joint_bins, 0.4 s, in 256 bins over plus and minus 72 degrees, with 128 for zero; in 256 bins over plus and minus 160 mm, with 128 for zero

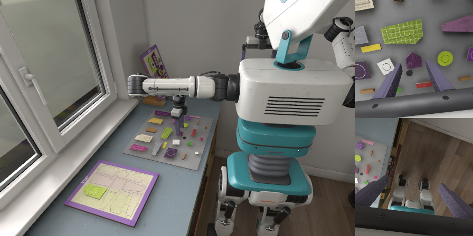R joints 117 6 -85 87 -63 98 -95, 371 40 1151, 0 0 -100, 0 -100 0, 128. L joints 69 96 -101 124 -108 63 111, 268 429 813, 0 0 -100, 98 -18 0, 60. Torso joints 390. Base. Camera -673 280 1590, 80 14 -59, 14 -99 -4

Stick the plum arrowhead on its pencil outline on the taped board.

128 128 128 128 128 128 128 255 125 125 126 125 125 123 128 120 128 128 128 128
